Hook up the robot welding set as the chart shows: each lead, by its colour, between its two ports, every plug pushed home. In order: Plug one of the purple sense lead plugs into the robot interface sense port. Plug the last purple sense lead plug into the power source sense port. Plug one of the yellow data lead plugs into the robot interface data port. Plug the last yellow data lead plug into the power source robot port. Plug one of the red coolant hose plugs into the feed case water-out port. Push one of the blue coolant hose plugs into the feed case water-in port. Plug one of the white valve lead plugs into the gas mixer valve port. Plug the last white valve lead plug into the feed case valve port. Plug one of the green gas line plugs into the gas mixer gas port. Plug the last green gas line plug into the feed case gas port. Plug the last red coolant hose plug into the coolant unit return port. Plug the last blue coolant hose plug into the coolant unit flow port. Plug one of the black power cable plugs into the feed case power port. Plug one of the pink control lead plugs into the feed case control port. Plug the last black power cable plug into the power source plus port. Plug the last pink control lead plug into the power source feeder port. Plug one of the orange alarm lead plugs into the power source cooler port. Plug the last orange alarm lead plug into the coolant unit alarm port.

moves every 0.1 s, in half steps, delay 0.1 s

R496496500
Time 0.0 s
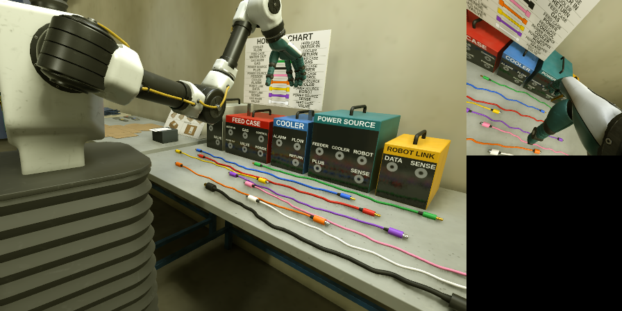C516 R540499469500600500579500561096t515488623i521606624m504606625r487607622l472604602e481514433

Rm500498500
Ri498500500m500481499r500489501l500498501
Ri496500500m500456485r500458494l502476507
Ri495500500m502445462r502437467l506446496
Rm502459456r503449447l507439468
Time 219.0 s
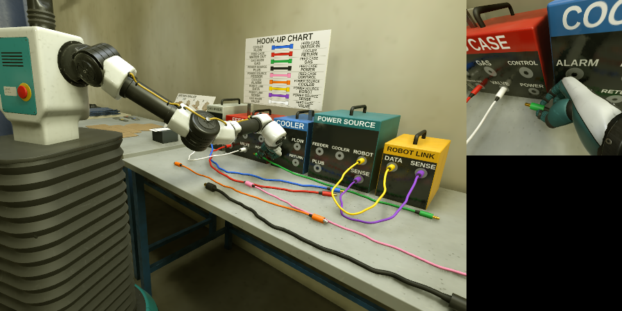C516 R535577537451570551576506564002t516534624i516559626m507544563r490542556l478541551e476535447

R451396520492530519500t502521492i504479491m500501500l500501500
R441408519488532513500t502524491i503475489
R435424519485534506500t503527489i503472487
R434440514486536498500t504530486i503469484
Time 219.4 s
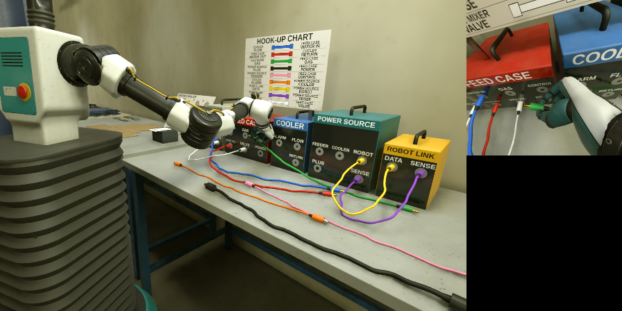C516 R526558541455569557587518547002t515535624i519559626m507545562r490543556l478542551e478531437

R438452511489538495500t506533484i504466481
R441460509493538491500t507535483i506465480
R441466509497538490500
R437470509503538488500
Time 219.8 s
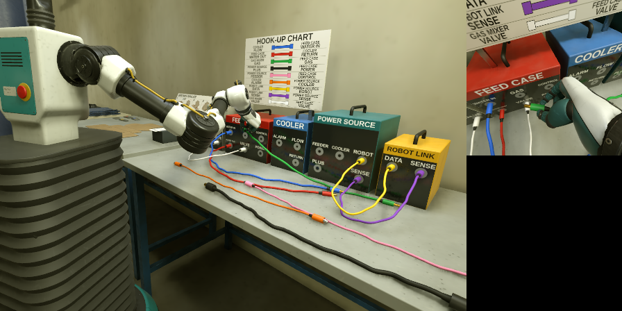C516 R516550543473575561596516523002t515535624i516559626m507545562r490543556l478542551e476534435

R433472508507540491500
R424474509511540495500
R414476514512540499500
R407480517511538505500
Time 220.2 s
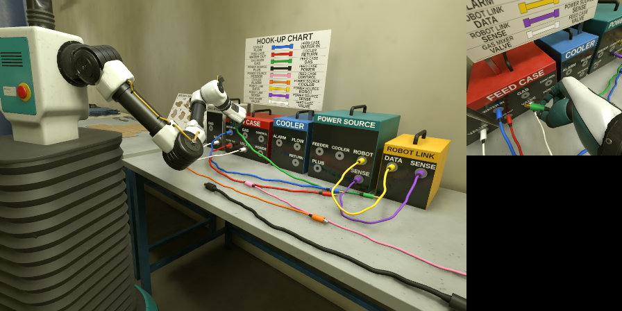C516 R504545545495572569599510497002t515535624i516559626m507545562r490543556l478542551e463550445

R405484521509536509500
R406490525505534513500t508535482i507466481
R410498530500534516500
R420502531496530516500
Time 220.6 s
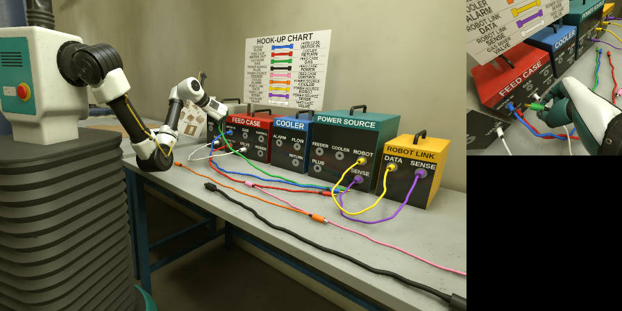C516 R487542548508568573595517474002t516535624i516559626m507545562r490543556l478542551e435564470

R441502525495522511500
R462502518495514507500
R481500508t507533484i507466482
Rt506525490i505473488r500501500l500500499
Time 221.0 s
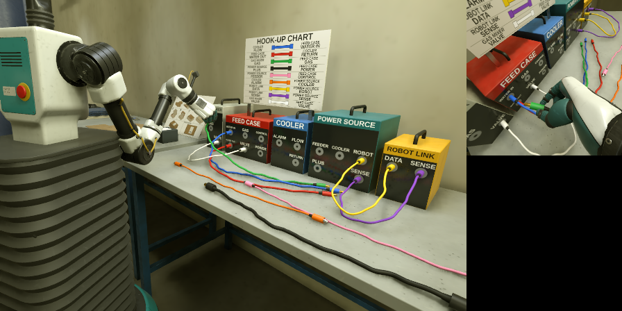C516 R477543552514570570589522460002t517535624i516559626m507545562r490543556l478542551e415563486

Rt504517494i503481493m500500499r500501499l500501499
Rt503519493i504479492
Rt503523491i505475489l501500500
Rt503527489i504472487m500500501r500500501 B500500506
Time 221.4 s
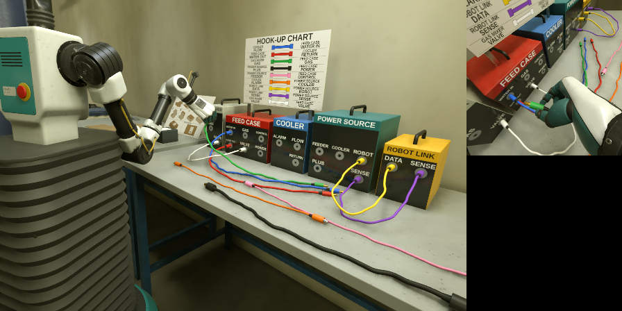C516 R477543553513570570589523460002t518535624i518559626m507545562r490544555l478543550e413562487

Rt503519493i502479491r499500500 B500500521
Rt503518494i503480492 B499501539
B499501552
Rt504521492i504476490 B499501557
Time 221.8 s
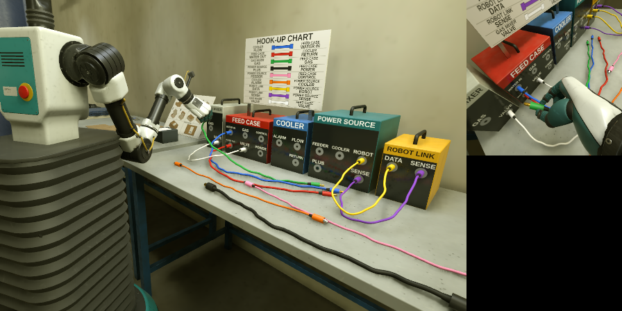C516 R469543561508571570592523467002t517535624i515559626m507545563r489543555l478542550e412562490

Rt504518493i504480492 B499501554
Rt503516494i503482493 B499501539
B499500520
Rl500500501
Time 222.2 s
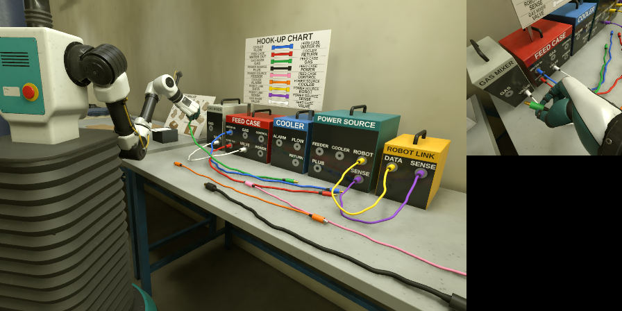C516 R454543574499571571595523479003t518535624i516559626m507545563r489543555l478542550e406562496

hold
hold
hold
hold
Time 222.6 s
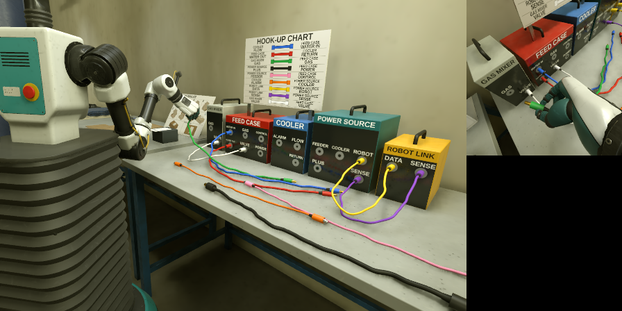C516 R454543574498571571595523480003t518534624i516559626m507545563r489543555l477542551e405562497

hold
hold
R492500503498504502500t501516495
R485504510496510502500
R473514521492518503500t501518494i503480492
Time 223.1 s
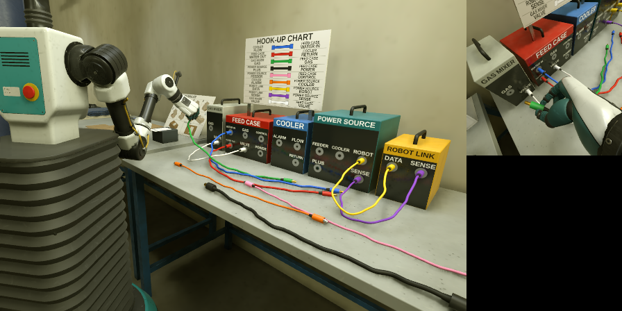C516 R453543574499571571595523479003t518534624i516559626m507545563r489543555l477542551e405562497

R468520532489524505500t502517494i503482493
R473528543487530505500
R486532549488532503500
R504536553488534503500
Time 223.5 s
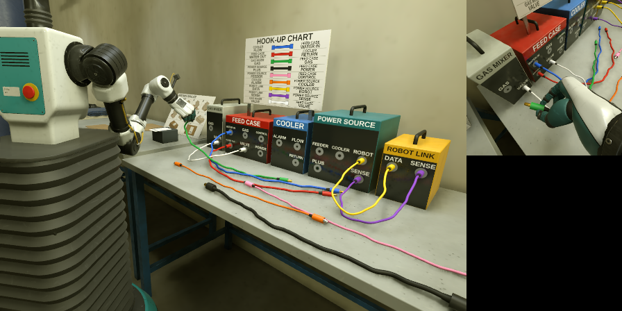C516 R449547580507575566590524464003t517534624i516559626m507545563r489543555l477542551e397558503

R517536556490534503500
R531534558490532503500t504518494i504480492
R537534559492530503500t504522492i504477490r501500500
R542530551496524502500t505525490i505473488
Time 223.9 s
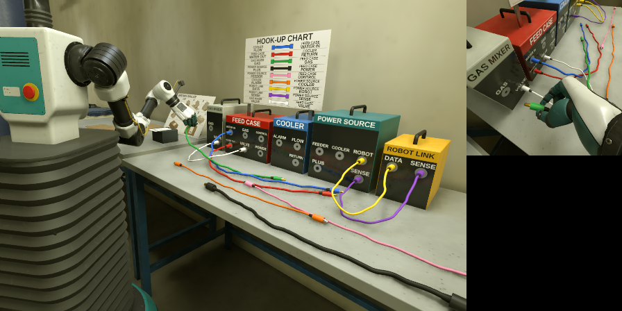C516 R452555591519580556579521443003t516534624i516559626m507545563r489543555l477542551e401551512

R541528545498520502500t505529487i503470484
R532518532500512502500t506532485i503467481
R522508521t507535483i507465480
R507502509
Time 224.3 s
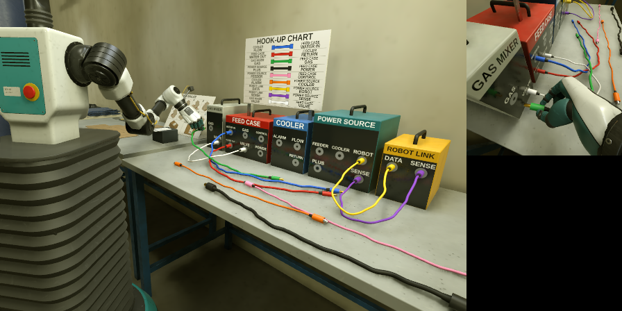C516 R461562600526582551570520432002t516535624i516558626m507545563r490543555l478542551e408542520

Rt505529487i505472486l501500500
R498496498t505522492i504478491m500500499
R498496498500502500500t504519493i503482492
Rt504517494i503483493
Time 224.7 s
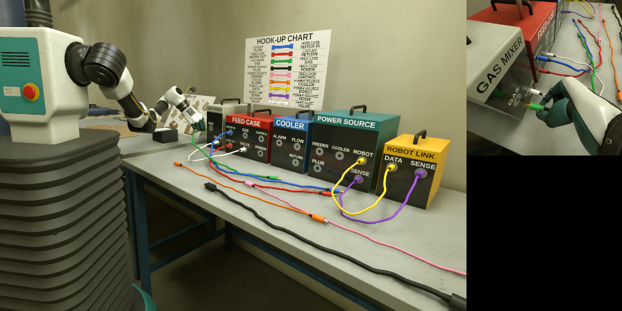C516 R462562601525582551570521432002t517534624i516558626m507545562r490543555l478542551e409541521

Rt504520492i504479491
Rt505523491i505475489m500500501
Rt504525490i504473488
R498496500t504528488i505470485
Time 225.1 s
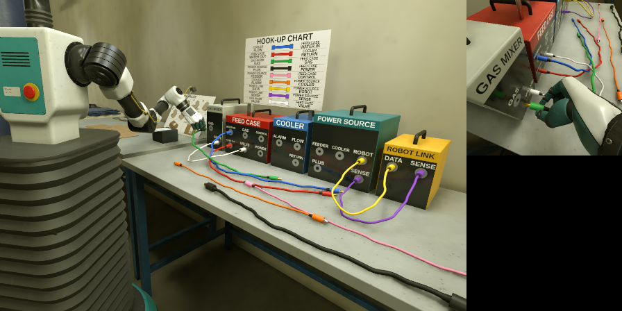C516 R462562601526582551569521431002t517535624i517559626m507545562r490543555l478542551e409541521

R504496504498502502500t505531485i507468483
R509494511498504502500t505534483i507465480
R514492516496506504500
R516492518496506504500t505532485i507466482
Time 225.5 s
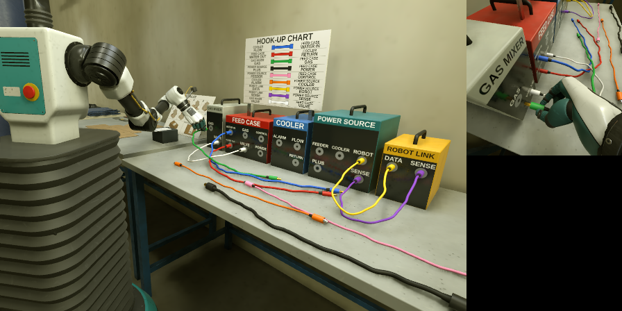C516 R463562602526583550569521430002t518535624i516559626m507545563r490543555l478542551e410539523

R514492514498506504500t504526489i505472487
R511494509
R507496507t503518494i503480492m500500499l500500499
R505494505t503515495i503482493
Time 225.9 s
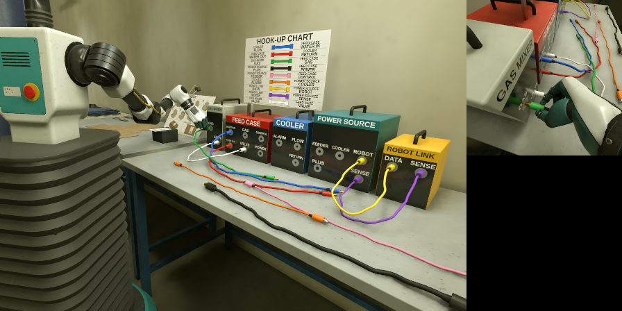C516 R466562605526584547566521427002t518535624i516559626m507545563r490543555l478542551e413532527

Rt504519493i504479491
R502496502t505523491i505475489m500500501l500500501
Rt504526489i504471486
Rt505530487i505469484
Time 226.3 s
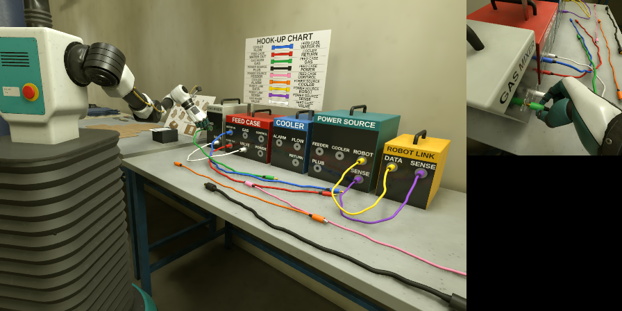C516 R467562606525584547565521427002t517535624i517559626m507545562r490543555l478542550e414531527

Rt505533485i507466482
Rt506534484i508465481
R502494502t506534483i508465480
R503492506
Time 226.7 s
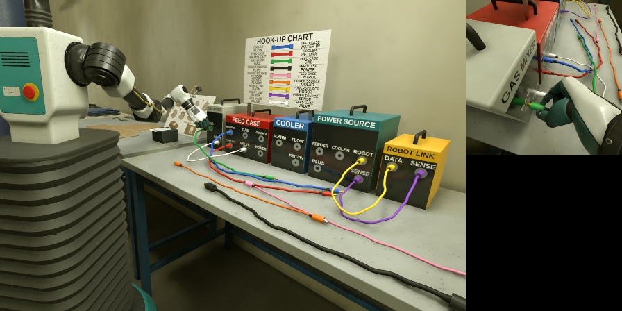C516 R467562606525584547566521427002t517535624i516559626m507545563r490543555l478542551e414531527

R505492511
R505494511
R505494511
R507492511
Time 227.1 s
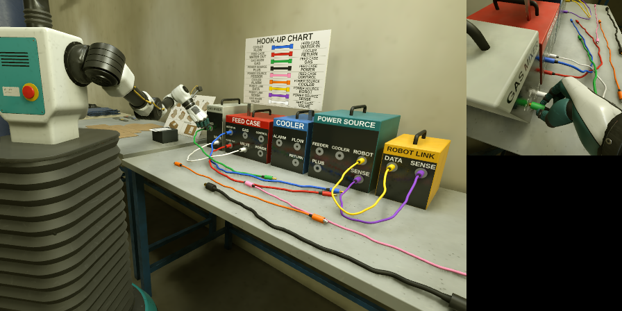C516 R467562607525585547565521427001t517536624i516559626m507545563r490543555l478542551e414529529

hold
hold
hold
R500496502t505522491i505475489
R496496498t501505498i501494498
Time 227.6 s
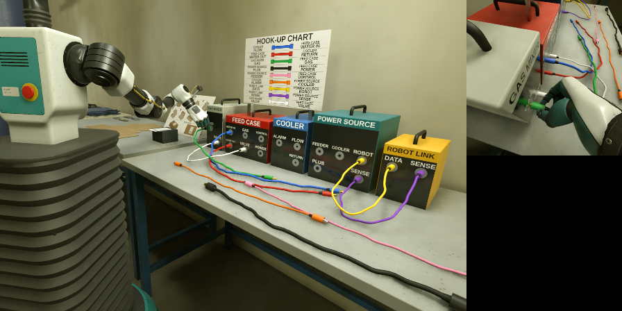C516 R468561608525585546565520427001t516536624i516560626m507545563r490543555l478542551e414527529

R496496498t500499500i500501500
R496496498t500497500i500503500
R493498493502496496500t500494500i500505500m500500501r500499501l500500501
R485502488505494495500t500493500i500504499m500498504r500498504l501498503
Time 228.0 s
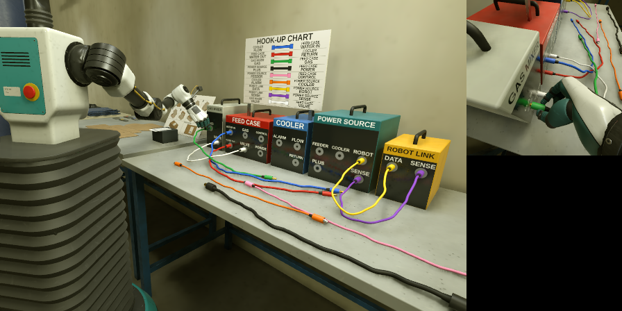C516 R468561608526584547565521427005t516534624i515563626m507545563r490543555l478542551e414529528

R482506484505494495500t499496500m500497505l501497504
R482504484507494495500i499500499m499500505r500498506l501499503
R488506486505496495500m499500503r500500504l500500502
R493508491i500499500m500500502r500500503l500500502
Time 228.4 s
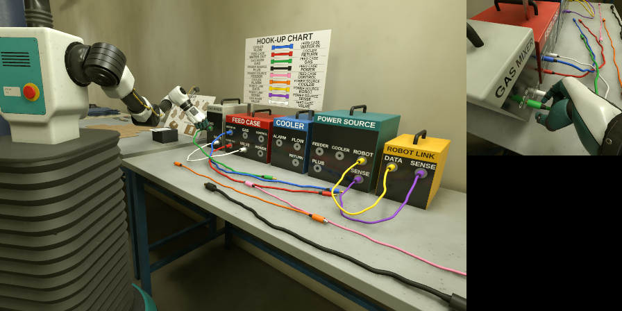C516 R465563605526582551569521430011t515529624i515566625m507543568r490541560l478540555e412536524

Rm500500502r500500502
Rm500500502r500500502l500500502
Ri500499500m500500502
Rt500504500i500496500m500500504r500499502l501499503
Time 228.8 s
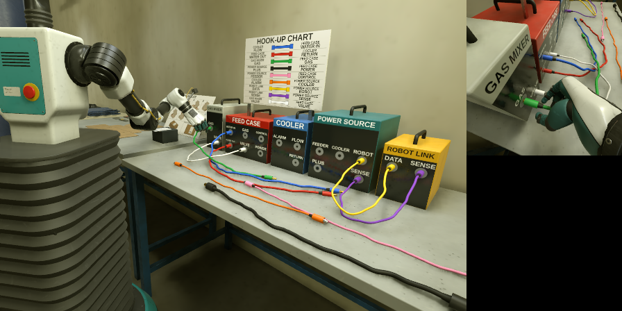C516 R465564605527581552570521431011t515529624i515566625m506543571r490541564l478540557e411539523

Rl501499502
Ri500496500
Rt500503500i501496500
Rt500503500i501496500
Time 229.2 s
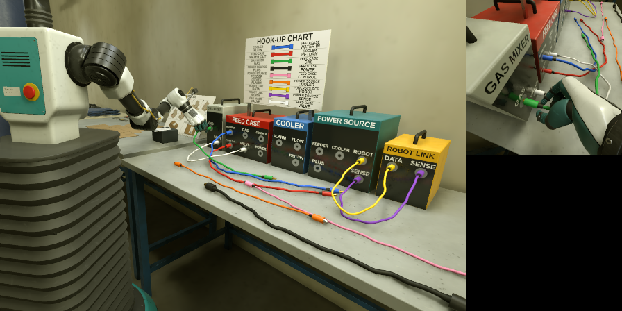C516 R465564605527581552570521431005t515532624i515562625m506543574r490540566l479539559e411539523

Ri500496500
Rt500503500i500496500
Rt499503500i500496500
Rt500503500i501495500
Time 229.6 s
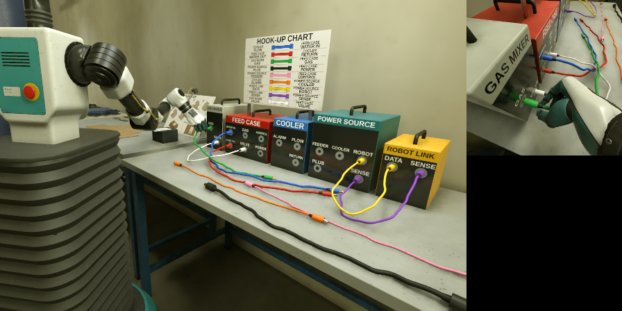C516 R465564605527581552570521431000t516536624i516557626m506543574r490540566l479539559e411538523

Rt500503500i500500499
Rt500504500i500501499
Rt501510497i502487496m500500499r500501499l500500499
Rt502520491i504476490m500500497r500500497l500500498
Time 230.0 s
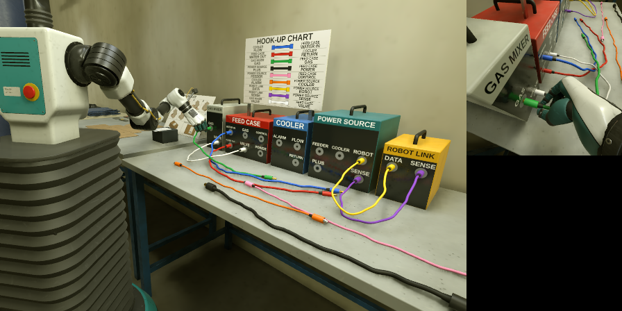C516 R465564605527581552570521431000t515539624i516557625m506543574r490540566l479539559e411539523

Rt504529485i507467483l501500497
Rt503530484i506468482m500500497r500500497
Ri506468482m500500497r500500497l501501497
Rm500500497
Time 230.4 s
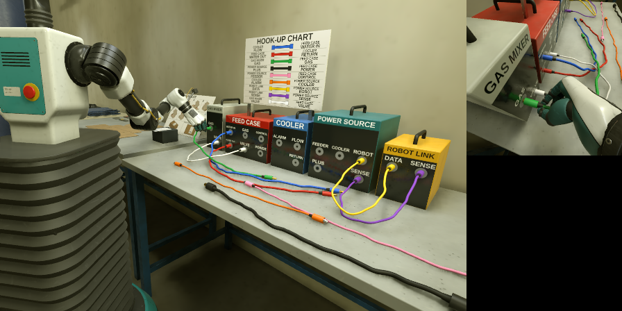C516 R465564605527581552570521431000t516541623i516553625m506543571r491540562l479539556e411539523

Rm500500497r499500497l500500498
Rt504529485m500500497r499500497l500500498
R498496500m500500497l500500498
R500496504m500500497r500501498l500501498
